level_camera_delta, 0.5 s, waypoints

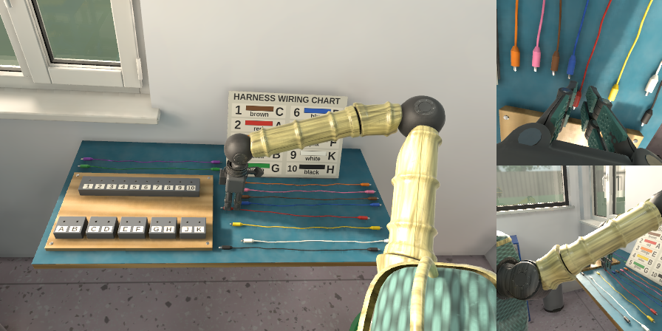R 35 892 755, -2 100 0, 0 0 -100, 18. Base. Camera 931, 7 69 72, 100 -10 0

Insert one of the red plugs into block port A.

R500520498500500500500 B500500500
